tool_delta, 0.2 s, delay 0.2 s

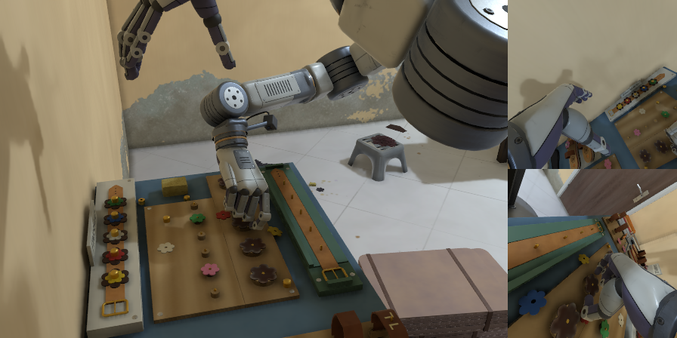R -28 541 777, -19 96 -18, 55 -4 -83, 29, tips 16 16 107, 16 77 108, 7 44 67, -10 41 59, -22 40 54. L -93 191 625, 0 100 0, 99 0 14, 96, tips 15 12 123, 21 -106 124, 4 -106 125, -13 -107 122, -28 -104 102. Base. Camera 546, -1 48 88, 100 1 0

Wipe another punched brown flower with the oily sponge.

R494493485501502502501t500500500i500500500m500500507r500499506l500500503 L500500500 B500500500
